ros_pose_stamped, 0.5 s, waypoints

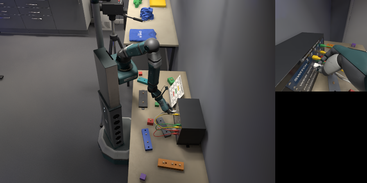R 238 -449 184, 64 -27 -72, -46 -88 -8, 1, tips 14 36 124, 16 58 125, 7 45 63. Base. Camera -476 -1165 1423, 34 60 -73, 88 -48 2
pose: {position: {x: 0.2383, y: -0.4495, z: 0.1836}, orientation: {x: 0.898, y: -0.235, z: 0.369, w: 0.052}}
gripper: {position: 0.0005}
thumb: {thumb_x: 0.0142, thumb_y: 0.0357, thumb_z: 0.1240}
index: {index_x: 0.0163, index_y: 0.0579, index_z: 0.1247}
middle: {middle_x: 0.0066, middle_y: 0.0446, middle_z: 0.0629}
base: {forward: 0.0000, left: 0.0000, turn_left: 0.000}

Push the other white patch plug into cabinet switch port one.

pose: {position: {x: 0.2474, y: -0.4549, z: 0.1842}, orientation: {x: 0.904, y: -0.223, z: 0.361, w: 0.050}}
gripper: {position: 0.0000}
thumb: {thumb_x: 0.0192, thumb_y: 0.0647, thumb_z: 0.1110}
index: {index_x: 0.0220, index_y: 0.0279, index_z: 0.1087}
